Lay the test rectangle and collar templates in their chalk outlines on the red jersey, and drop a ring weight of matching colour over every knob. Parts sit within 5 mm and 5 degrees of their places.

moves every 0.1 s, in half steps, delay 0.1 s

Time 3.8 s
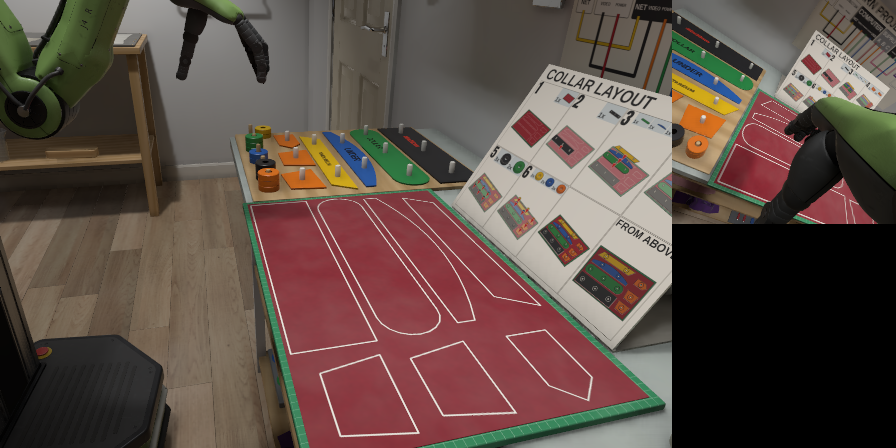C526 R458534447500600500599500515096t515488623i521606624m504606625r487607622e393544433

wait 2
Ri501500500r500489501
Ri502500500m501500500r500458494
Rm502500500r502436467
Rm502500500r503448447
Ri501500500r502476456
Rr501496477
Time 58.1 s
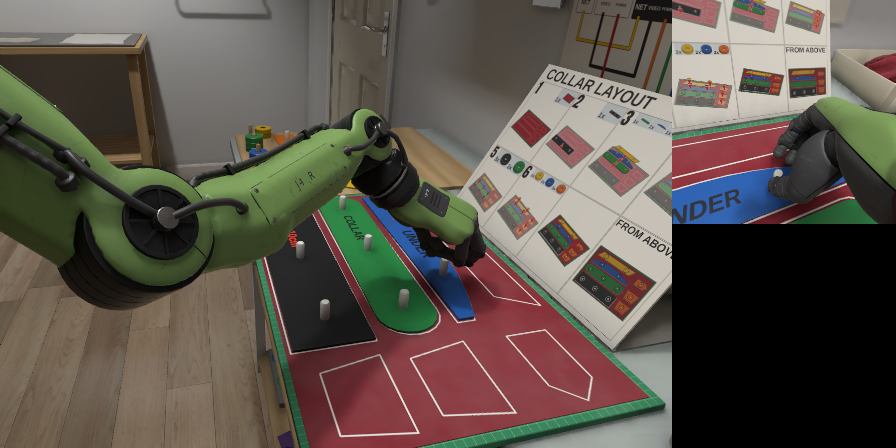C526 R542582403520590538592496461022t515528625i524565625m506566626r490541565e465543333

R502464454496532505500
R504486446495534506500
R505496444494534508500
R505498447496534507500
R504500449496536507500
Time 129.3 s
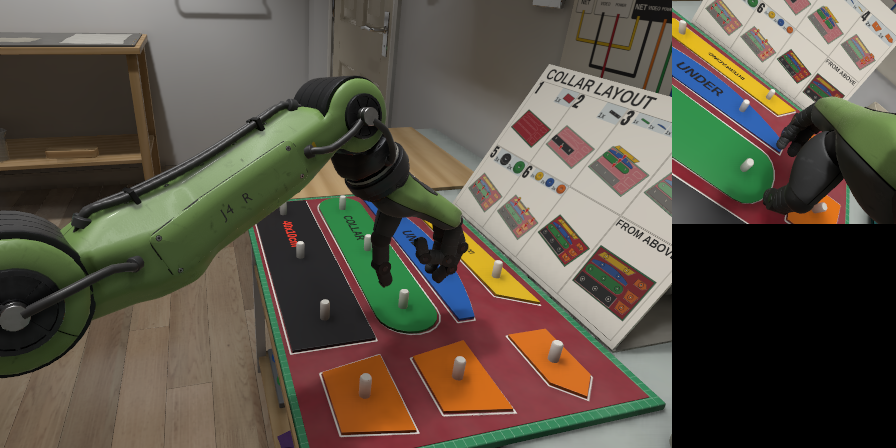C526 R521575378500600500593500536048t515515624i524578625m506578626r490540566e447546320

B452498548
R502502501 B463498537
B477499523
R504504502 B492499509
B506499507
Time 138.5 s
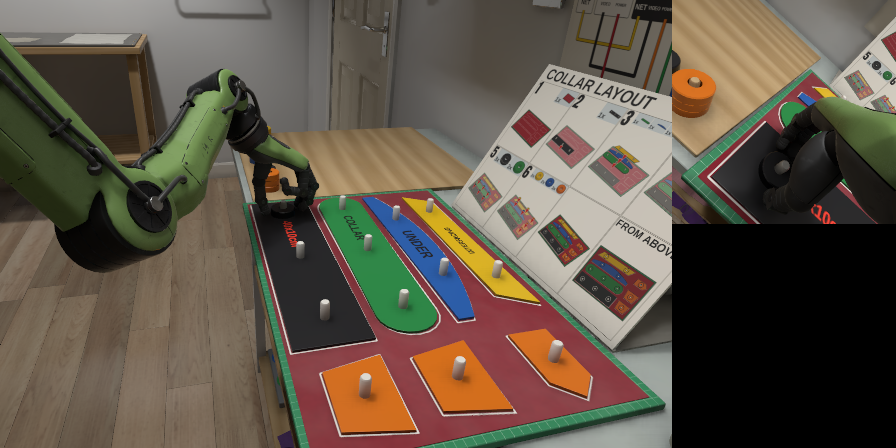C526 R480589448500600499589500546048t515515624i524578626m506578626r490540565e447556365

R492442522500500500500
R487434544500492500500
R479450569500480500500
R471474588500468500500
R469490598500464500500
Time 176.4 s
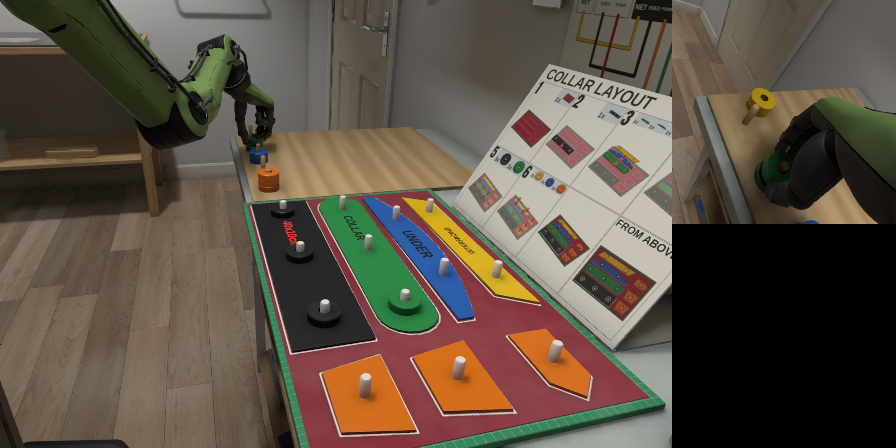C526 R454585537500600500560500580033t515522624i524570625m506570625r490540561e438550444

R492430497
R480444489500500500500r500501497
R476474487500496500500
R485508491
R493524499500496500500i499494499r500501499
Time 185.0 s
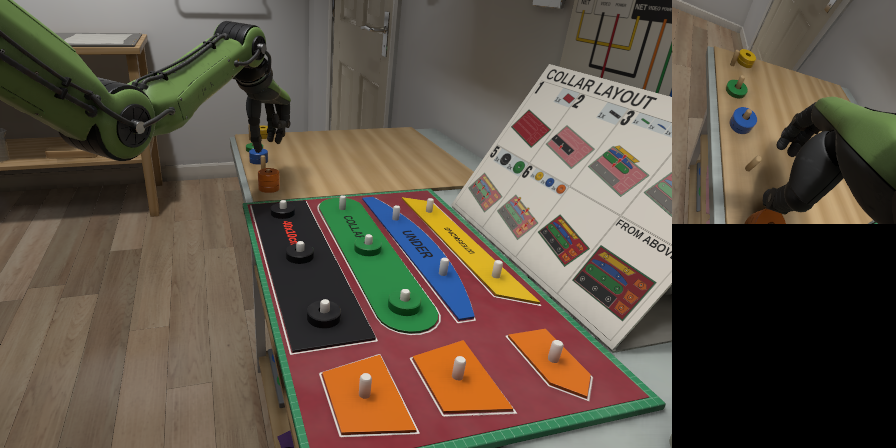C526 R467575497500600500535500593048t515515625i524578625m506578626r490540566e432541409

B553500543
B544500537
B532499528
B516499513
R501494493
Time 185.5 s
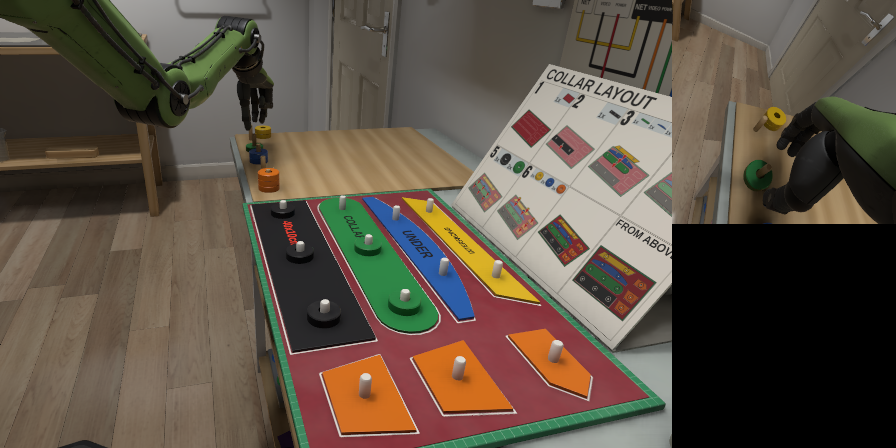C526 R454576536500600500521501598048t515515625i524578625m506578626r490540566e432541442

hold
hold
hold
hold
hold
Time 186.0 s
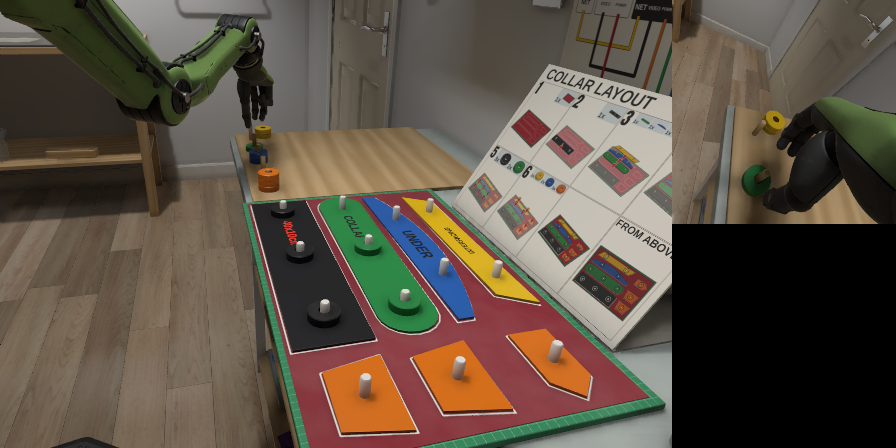C526 R454575536500600500521500598048t515515625i524578625m506578626r490540566e433541443

R500498497
hold
hold
R500516503 B500500500
R500532506
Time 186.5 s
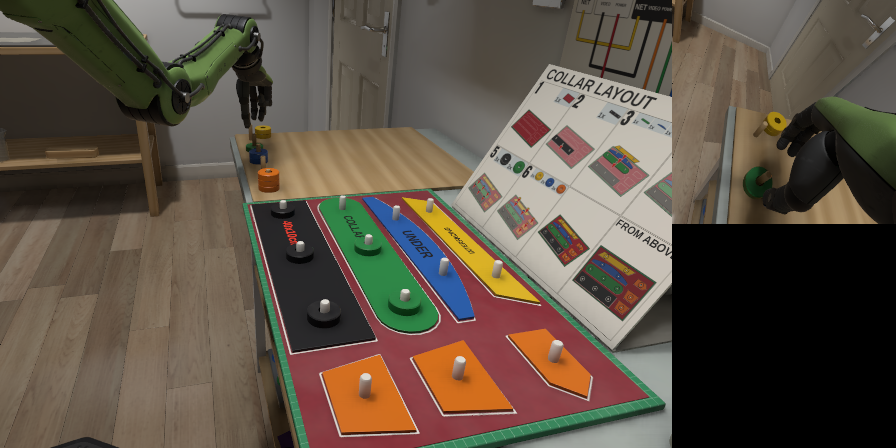C526 R454575537500600500520500598048t515515625i524578625m506578626r490540566e433541443

R500542503
R500544503
R500546500
R500542500
R500534500
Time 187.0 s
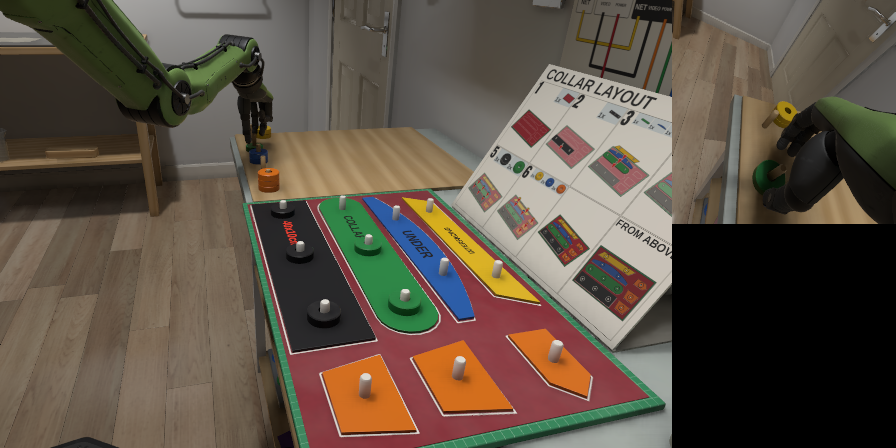C526 R454586537500600500520500598048t515515625i524578625m506578626r490540566e432542443

R500524500
R500514500
hold
Rt500501500
hold
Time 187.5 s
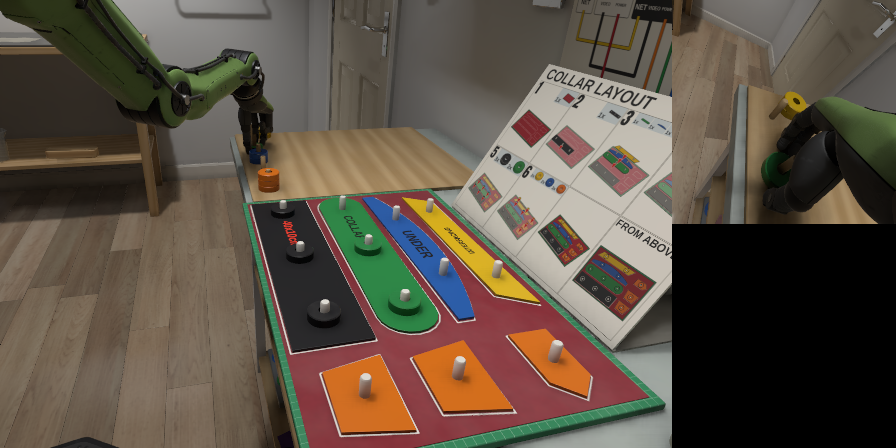C526 R454591537500600500521500598048t515515625i524578625m506578625r490540566e433542443

Rt500505500i500496500m500496500
Ri500495500m500495500
Rt500505500i500495500m500495500
R500502500t500505500i500495500m500495500
Rt500505500i500495500m500495500
Rt500505500i500495500m500494500
Rt500506500i500494500m500499500
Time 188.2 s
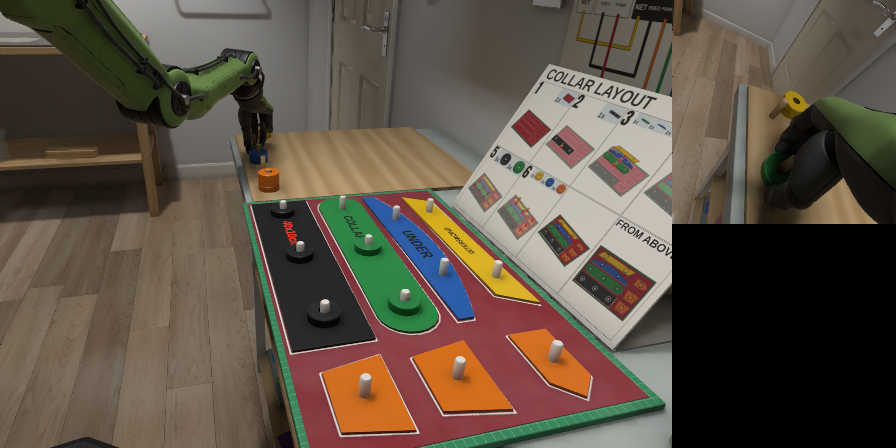C526 R454591537500600500521500598037t515519625i524571626m506571626r490540566e433542443

Rt500505499i500498499m500498499
Rt500510498i499497499m500496498r500501498
Rt501514497i499495498m500494498r500500497
R500498500t501513497
R500480500t501513497i500493498m500493498r500500497
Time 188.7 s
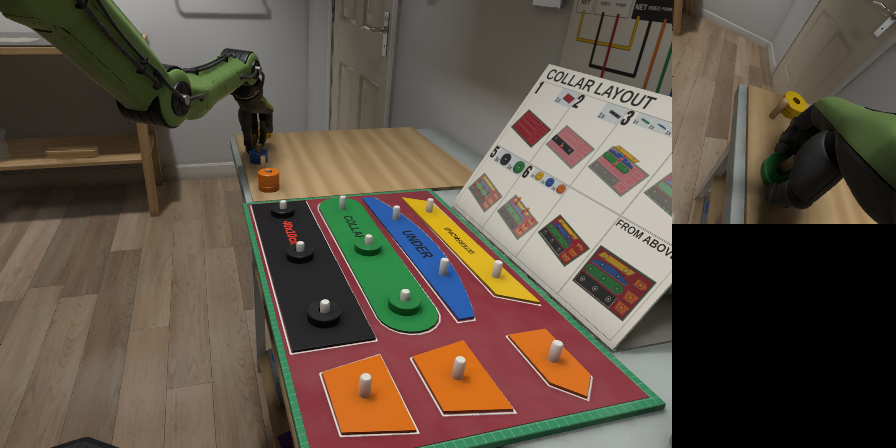C526 R454591537500600500521500598034t515521625i524570625m506571625r490540563e433542443

R500456500i499493499r500500497
R499422501t501510498i499494499m500494498
R503404494t501509499i499495500r500500497
R522416468500508500500t501510498i499494499
R541446437500516500500t500512498r500501497
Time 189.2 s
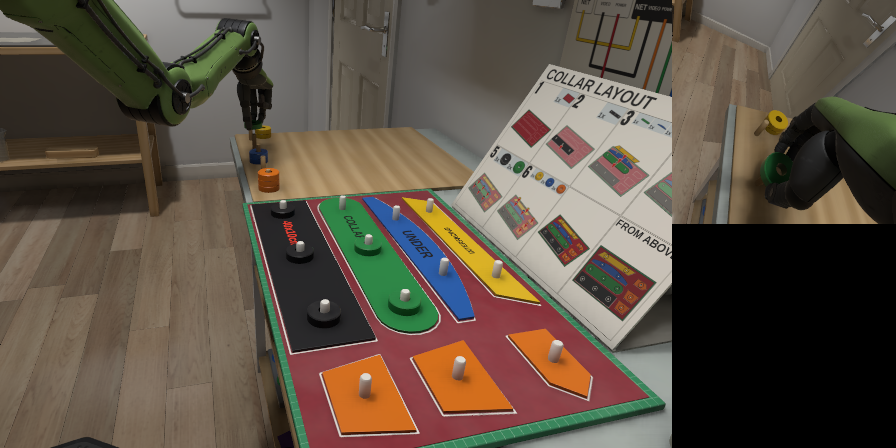C526 R454575536500600500521500598035t515520624i524570626m506570625r490540559e433541443

R553472418500522500500t500513497m500494498
R559488410500526500500
R560496408499530501500i500494498r500501499
R561500407499532501500t501513498
R563500405499534501500
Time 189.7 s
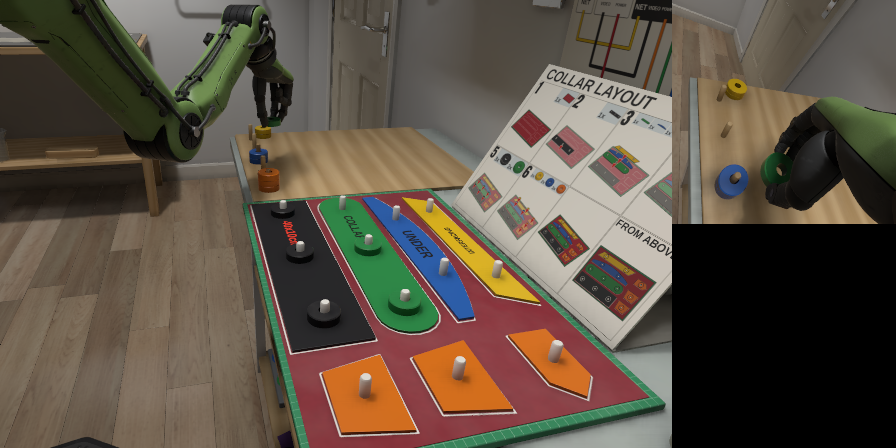C526 R469569514500600501543500590034t515521624i524569625m506570625r490542557e439551430

R561502407499536501500i499494499r499501499
R559502410500538500500
R559504412499538499500
R555504417497538500500
R552504422499538501500
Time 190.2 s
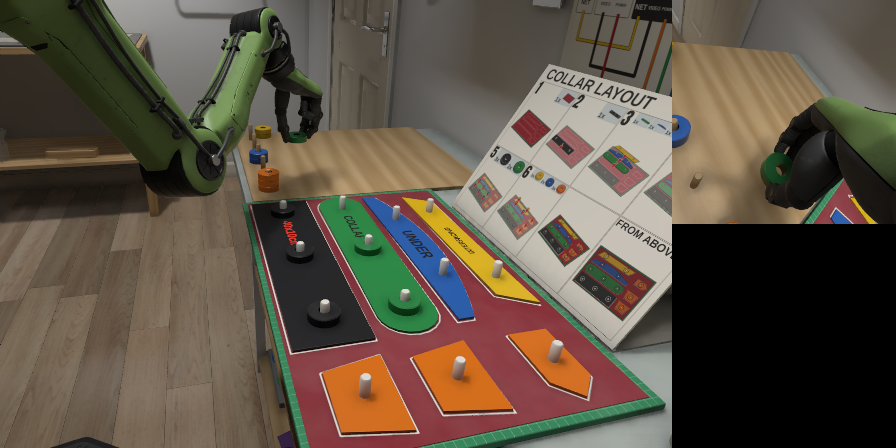C526 R484570490500600500571500571034t515521624i524569625m506570625r489543556e451557411

R549504425500538500500
R546506428499538499500
R542506433499538499500
R541506437500538500500
R540506441500538500500
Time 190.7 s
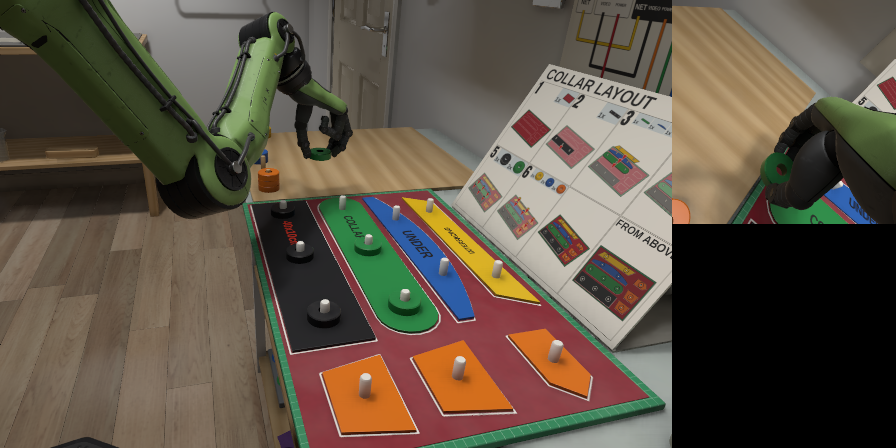C526 R496571471500600501591500541034t515521624i524569625m506570625r489543556e462556395

R537506444499536499500
R533506448497536500500t502513498
R529506453499536501500
R523512464500526500500
R514518477500514500500
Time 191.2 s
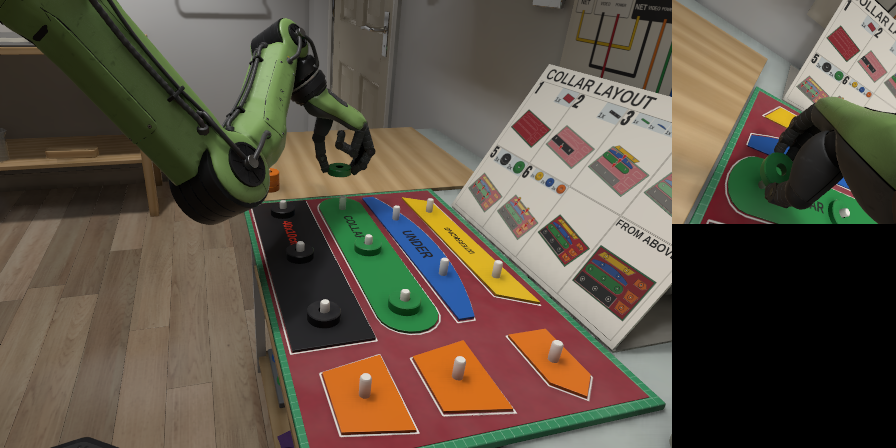C526 R505574457500600500600500509034t516521625i524569625m506570625r489543556e469552386

R507514487
R503504497
R500498500500500500500
R499498501
R499500501500498500500
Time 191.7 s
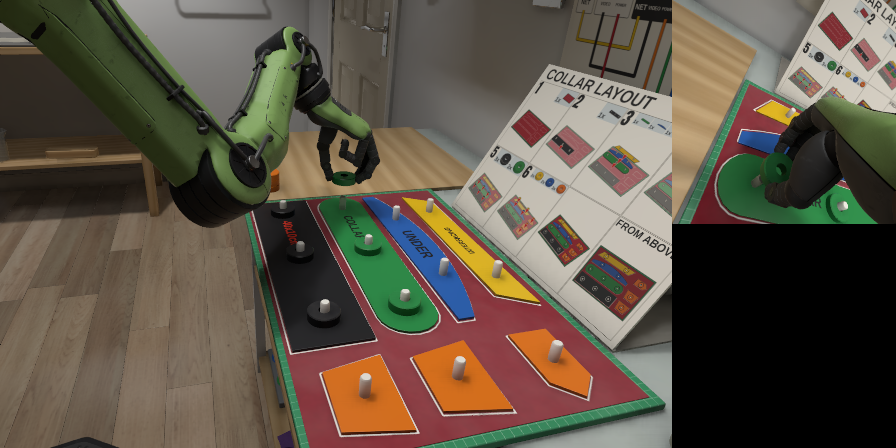C526 R507576455500600500600500505034t516521625i524569625m506570625r489543556e469552384

R499508504500494500500
R499520507500490500500
R499530507500488500500
R499536504500488500500
R499538501500488500500
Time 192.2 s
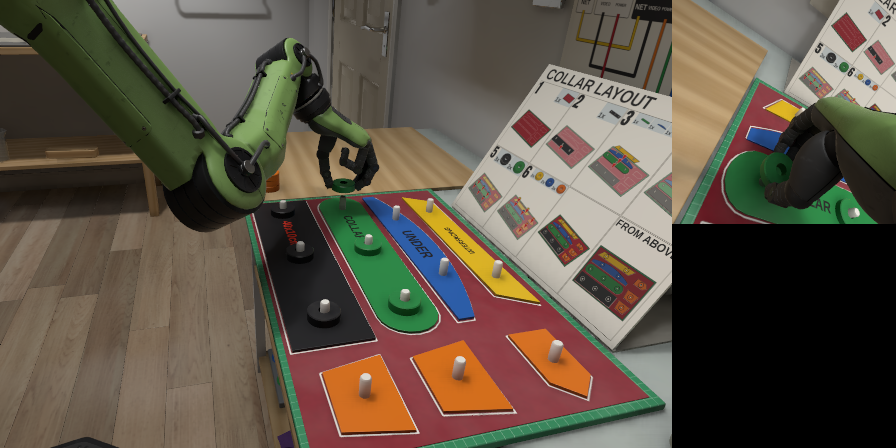C526 R507581456500600500599500512034t516521625i524569625m506570625r489543556e468553383

R499536501500490500500
R499528499500492500500
R500520500500494500500
R500510500
hold
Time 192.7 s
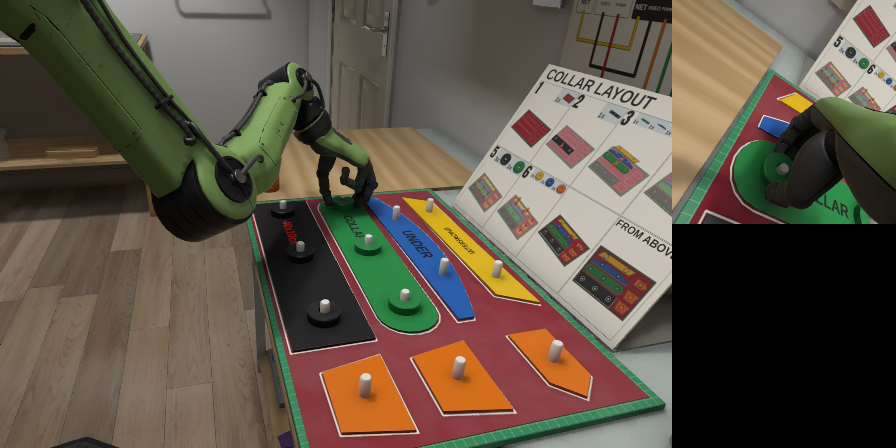C526 R507589456500600500598500520034t516521625i524569625m506570625r489543556e466554380

hold
Rt501510498i499495499m500495499
Rt500503500i500498500m500498500
Rt500499500i500501500m500501500
Rt500498500i500502500m500502500
Rt500497500i500504500m500504500
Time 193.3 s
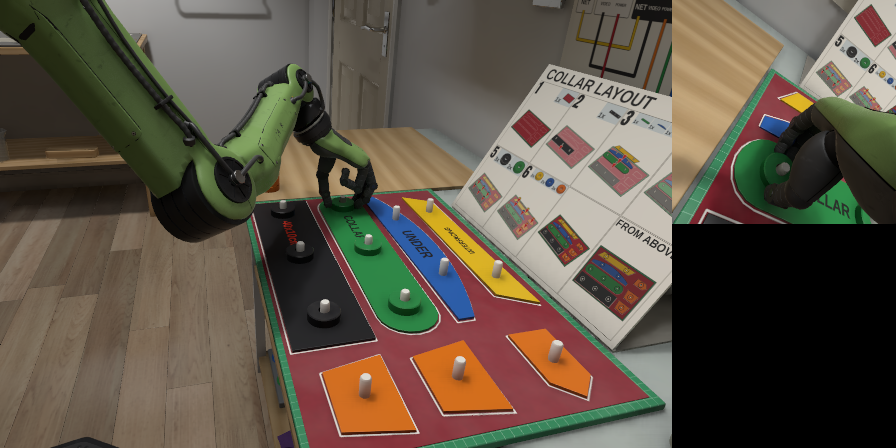C526 R507589456500600500598500520037t516519625i524570626m506571626r489543556e466554380

Rt500496500i500505500m500504500
Rt500496500i500507500m500506500r500498504
Rt500498500r501497506
Rr501497507
Rr501499506
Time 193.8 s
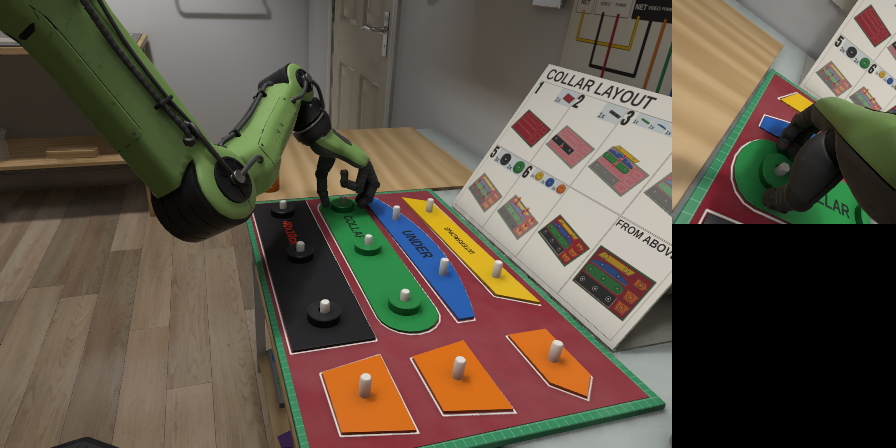C526 R507589456500600500598500520048t515515625i524578626m507578626r490540560e466554380

R499498501r500500504
R500482500500504500500r500501503
R501464499500512500500
R511448497500522500500
R521444492500530500500
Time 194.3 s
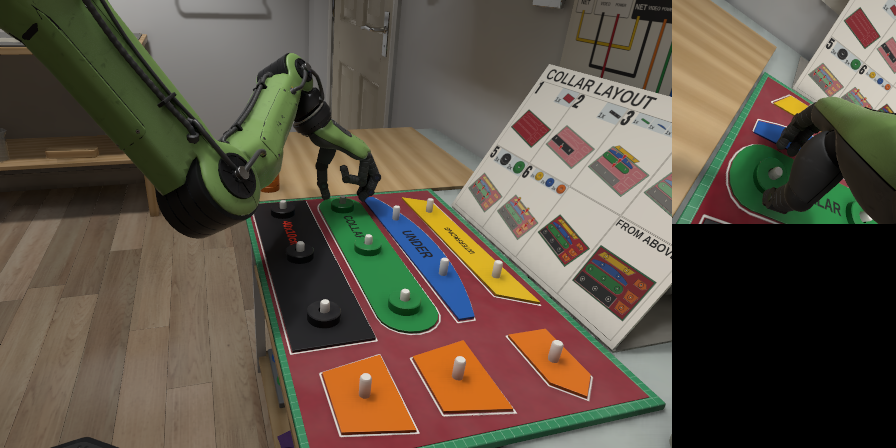C526 R507584456500600500599500514049t515515625i524579626m507579626r490540566e467554381

R534456488500534500500
R543472483500536500500
R551484482500536500500
R552490480500536500500
R553494479500538500500
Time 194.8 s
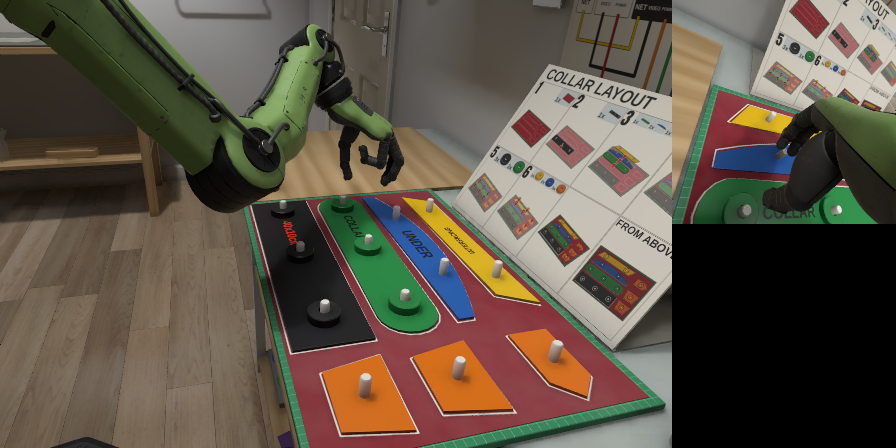C526 R517575453500600500598500482049t516515625i524579626m507579626r490540566e473548387

R556496479500538500500
R560500477500536500500
R565500476500536500500
R574500471499534499500
R581502470500532500500
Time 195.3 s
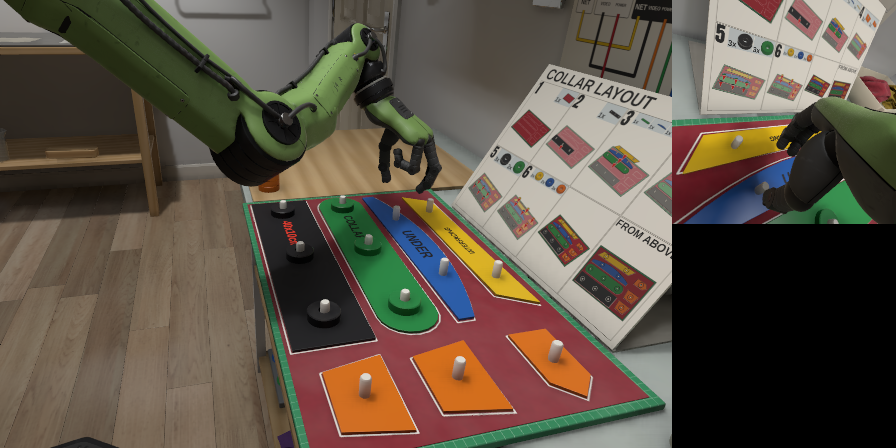C526 R534575447499600500586501449049t516515625i524579626m507579626r490540566e479542393

R570504473500524500500
R553502479501514499500
R528500488
R508498494
hold
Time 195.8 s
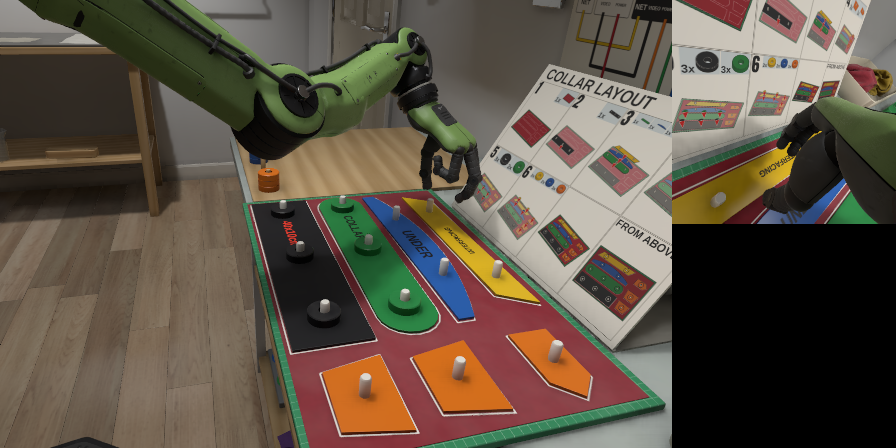C526 R548575442499600500577501437049t516515625i524579626m507579626r490540566e484536398

R499500499
R499500499500500500500
hold
B500500503
B502500510
B504500522
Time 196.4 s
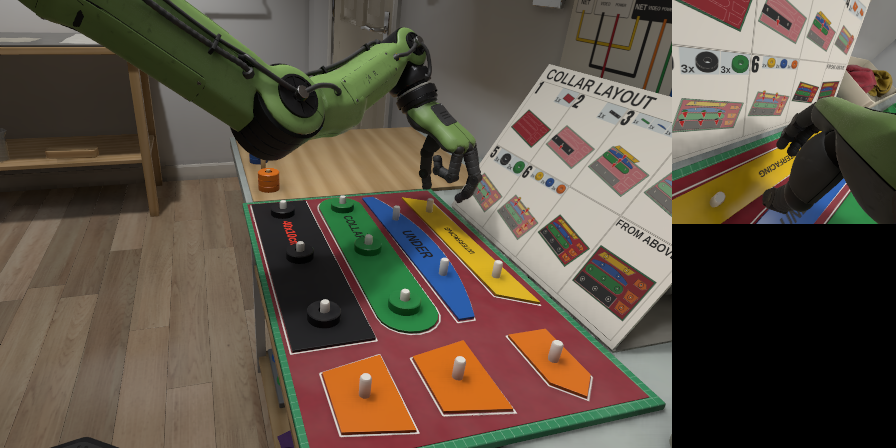C526 R547575442500600500578500437049t516515625i524579626m507579626r490540566e484536398

R499500504 B506500535
B508500546
B509500555
R498500501 B511501563
B512501569
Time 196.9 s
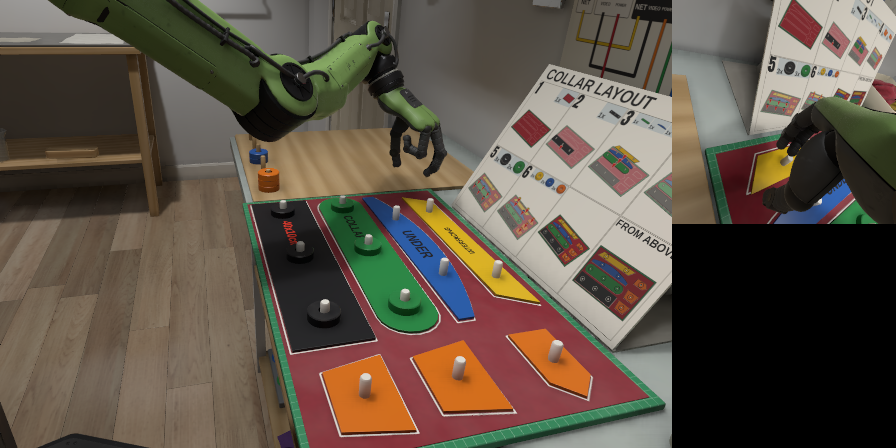C526 R536575473500600500587501450049t516515625i524579626m507579626r490540566e481536416

B513501573
B513501577
R497498499 B513501579
B513501578
B513501576
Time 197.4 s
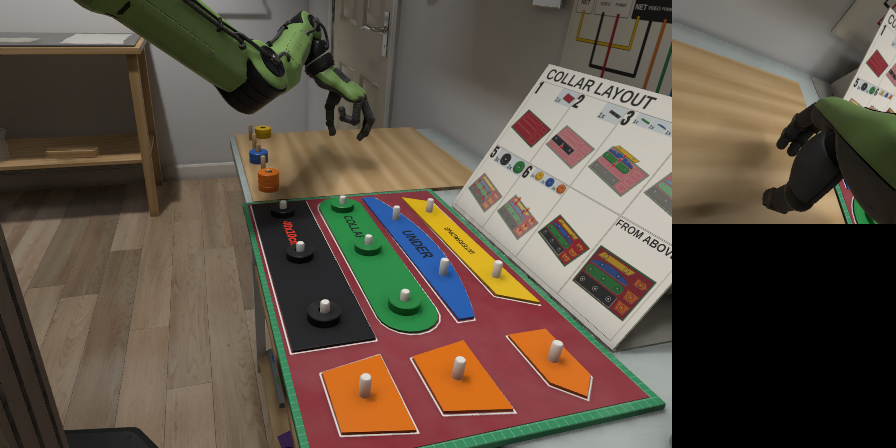C526 R504575522499600500597501476049t516515625i524579626m507579626r490540566e468536451

B513501572
B512501566
B510501558
B508501549
B507501539
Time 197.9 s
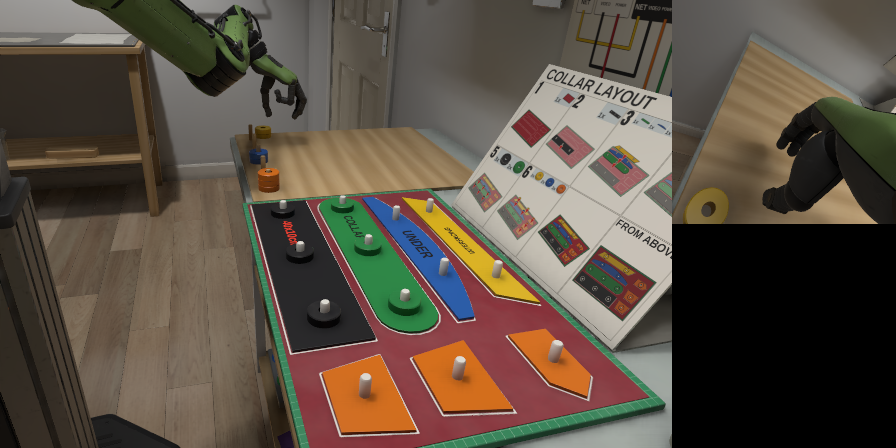C526 R466575556500600500600500501049t516515625i524579626m507579626r490540566e447536480

R502500500 B505500528
B503500517
R504500500
hold
hold
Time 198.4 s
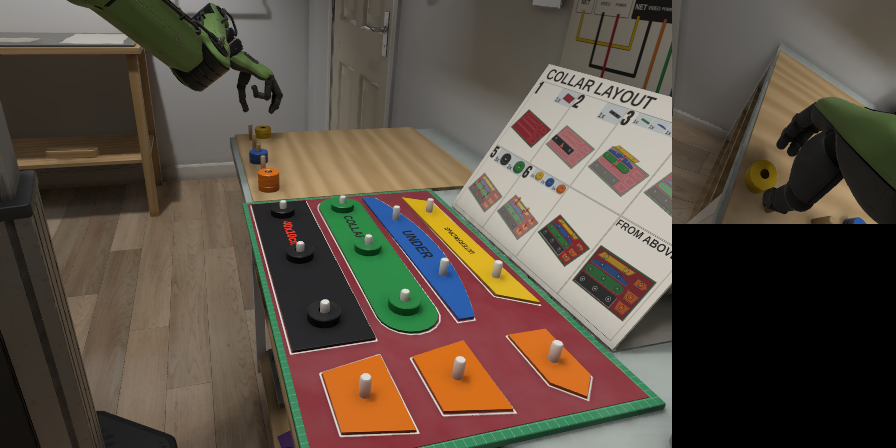C526 R453575564500600500600500508049t516515625i524579626m507579626r490540566e438536488

hold
hold
R506512502500498500500
R510524504500496500500
R508532504500494500500
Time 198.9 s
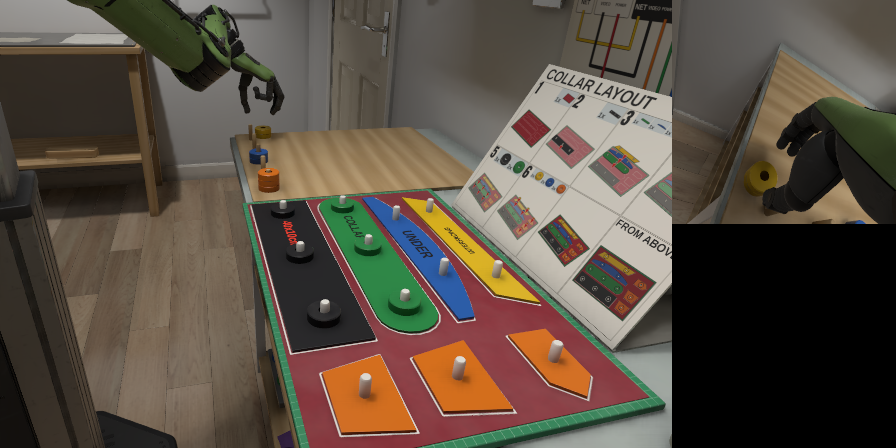C526 R455577564500600500600500509049t516515625i524579626m507579626r490540566e438536488

R504532502500492500500
R500532500500492500500
R498532500500490500500
R500530500500490500500
R500524500500492500500
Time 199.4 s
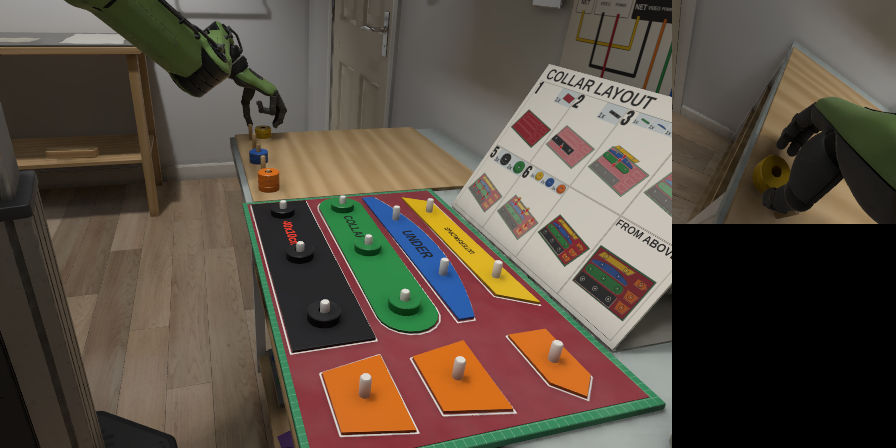C526 R455586565500600499599500517049t516515625i524579626m507579626r490540566e438538486

R500514500
hold
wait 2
Rt499506500i500494500m500494500
hold
Ri500494500m500494500
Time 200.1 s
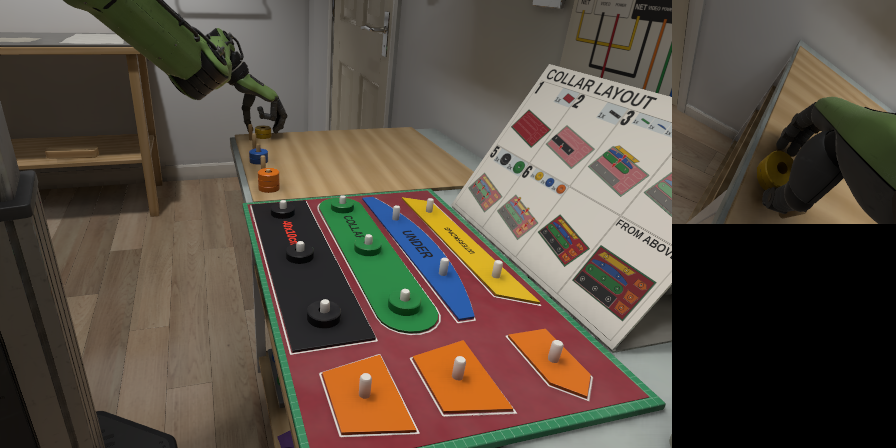C526 R455589565500600500598500519047t515516625i524578626m506578626r490540566e438539485

Rt500505500i500494500m500494500
Rt500500499i500494500m500494500
Ri500497500m500499500
Rt501506499i499498499m500498499
Rt501513498i499498499m500498498r500500498
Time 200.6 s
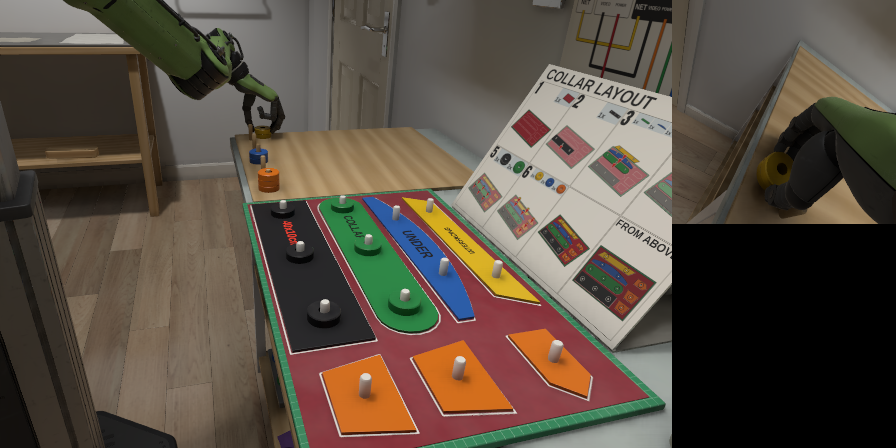C526 R455588565500600500598500519036t515518624i524569626m507570626r490540566e438539485

Rt501516498i499496499m500495498r500500497
Rt501513498
R498490500500502500500i499494499m500493498r500500497
R498472500500508500500r500500497
R500448502502512500500
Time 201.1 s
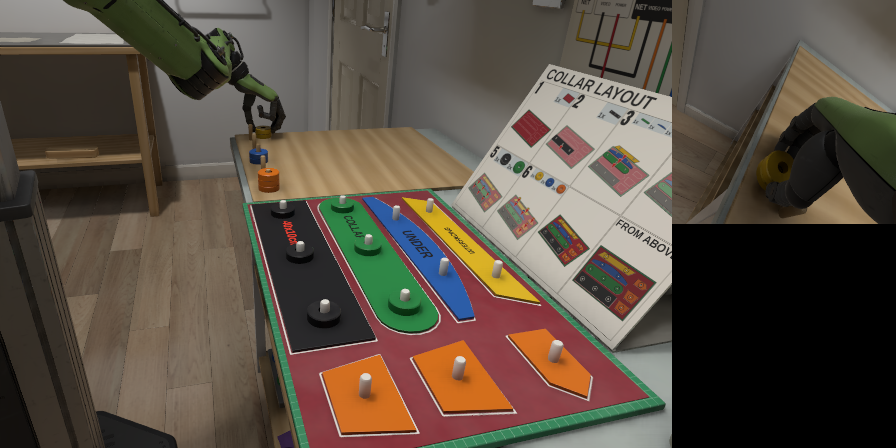C526 R455588565500600499598500519034t515522624i524571626m507571625r490540563e438539486

R498428504500514500500r500500497
R494432508500504500500
R489456520500484500500
R485484529500472500500r500501498
R483502533500468500500
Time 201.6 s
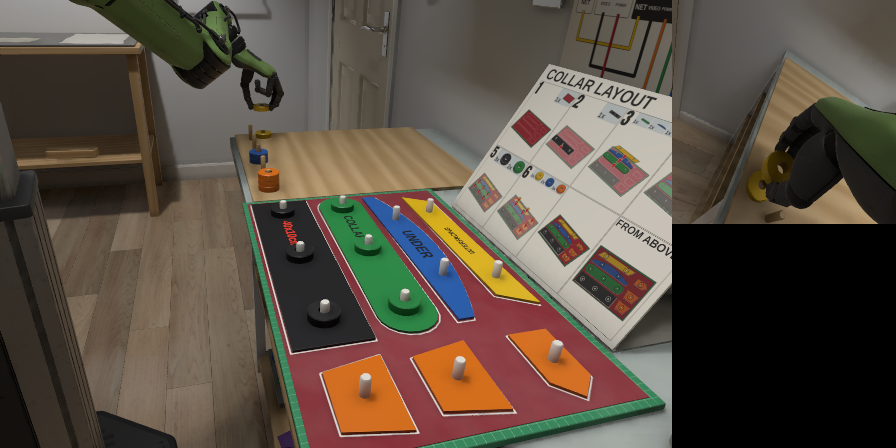C526 R454574567500600500599500516034t515522624i523570626m507571625r490541559e438534489

R485510529500470500500
R489514522500478500500t500511498r500501498
R493510514500486500500
R496504506
R498500502
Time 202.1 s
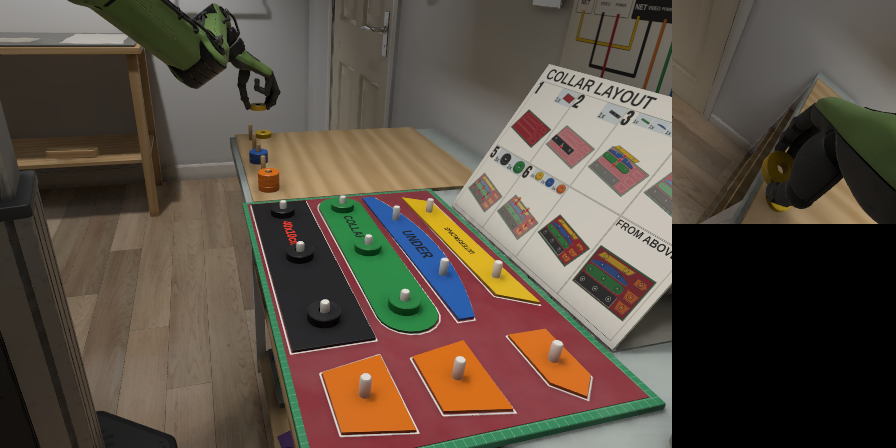C526 R451576574500600499592500538034t515522624i523570626m507571625r490542556e436535490

hold
hold
B499500497
B495500488
B490500475
R504498496 B484501461
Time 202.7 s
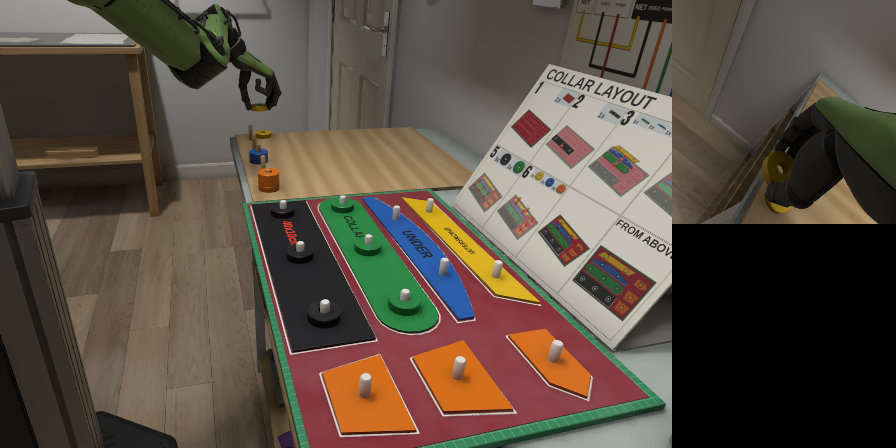C526 R453576573500600499593500538034t515522624i523570626m507571625r490542556e438535489

B479501449
R504498498 B475501440
B472502433
R500498498 B470502427
B469502425
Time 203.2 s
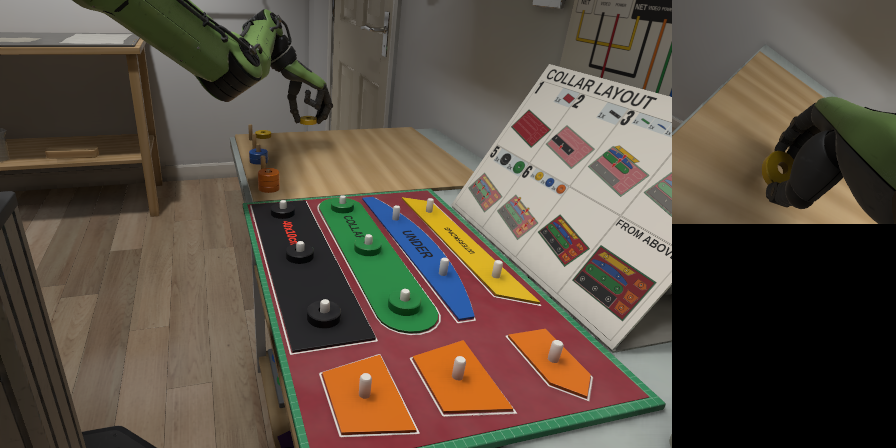C526 R490576542500600499598500519034t515522624i523570626m507571625r490542556e458535463

B468502424
B469502425
B471502429
B474502437
R498498501 B477501446
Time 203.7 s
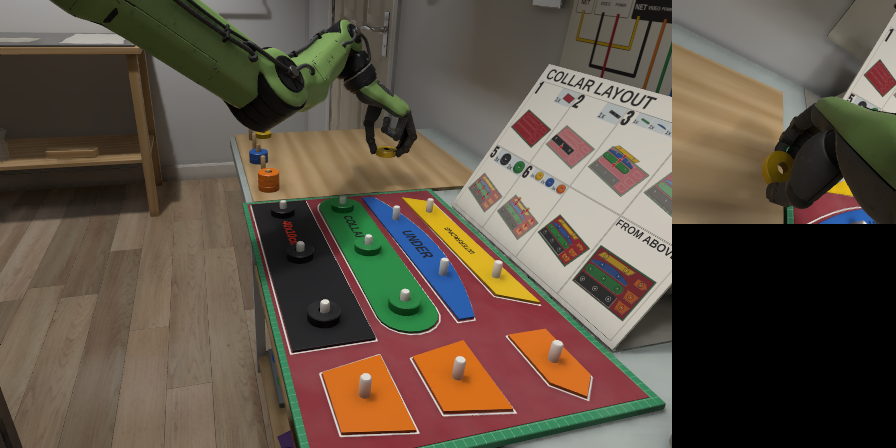C526 R531576488500600500600500491034t515522624i523570626m507571625r490542556e478535421

B482501457
R497498502 B487501468
B492501480
hold
R497498503
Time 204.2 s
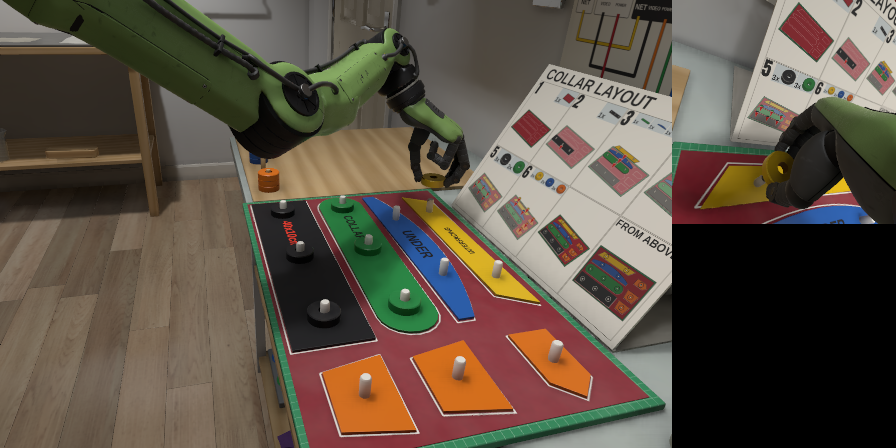C526 R546576455500600500597500476034t514522624i523570626m507571625r490542556e484535397

hold
hold
hold
hold
hold
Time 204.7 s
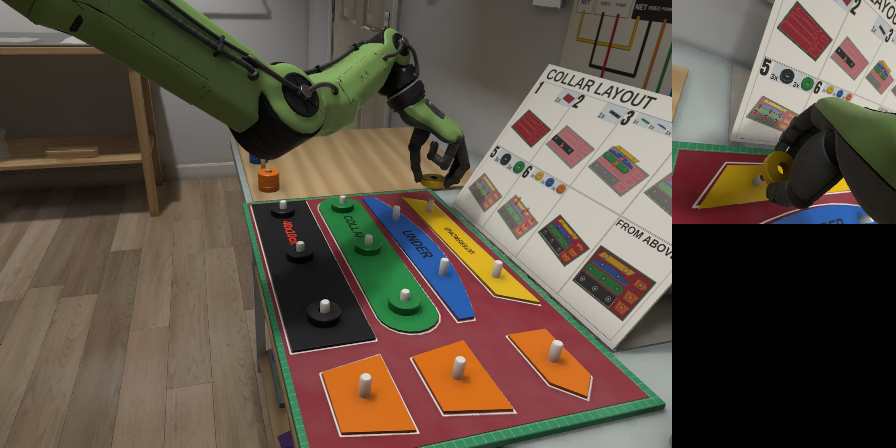C526 R545576455500600500597500476034t514522624i523570626m507571625r490542556e484535397

hold
R499518506500496500500 B500500500
R499536508501490502500
R499548506500488500500
R501546504500488500500
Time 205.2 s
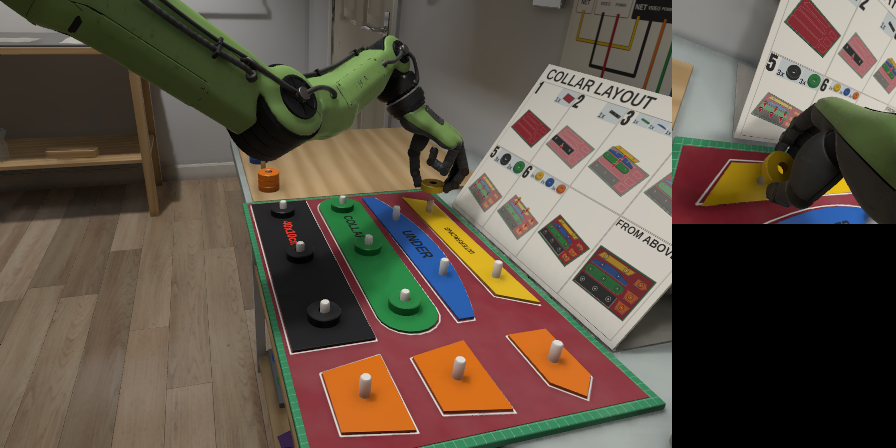C526 R545580456499600500598501479034t514522624i523570626m507571625r490542556e483536397

R501538502500490500500
R501528502500492500500
hold
R498504501
hold
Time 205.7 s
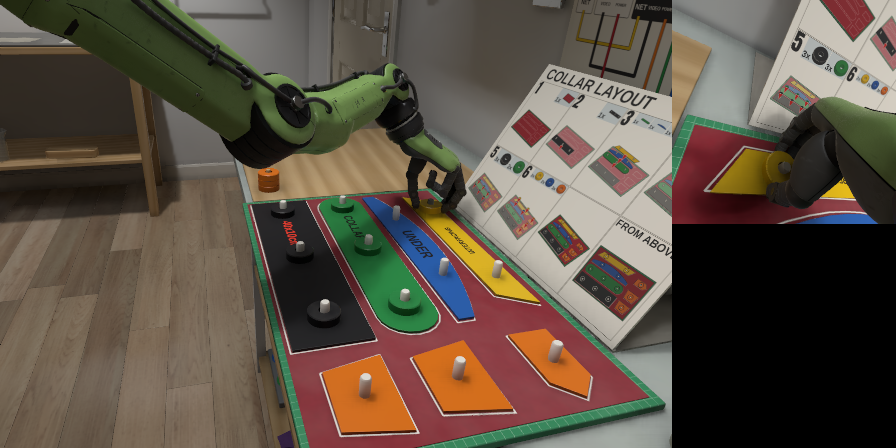C526 R546589457499600500599501487034t514522624i523570626m507571625r490542556e481538396

R500498500
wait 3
R501498502
hold
R500498500
hold
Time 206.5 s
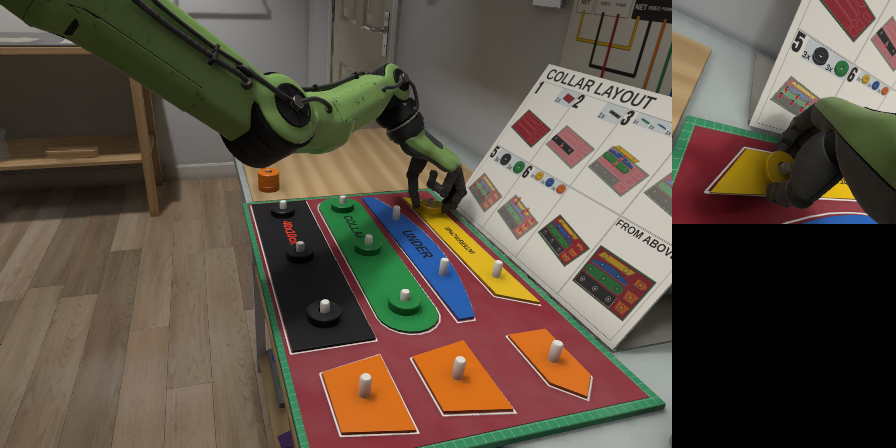C526 R546589457499600500599501487034t514522624i523570626m507571625r490542556e481538397

hold
Rt501506499i500497499m499497499
Rt501500500i500499500m500499500
Rt500498500i500502500m500502500
Rt500497500i500503500m501503500
Rt499497500i500504500m500504500
Rt500495500i500507500m500506500r500499503
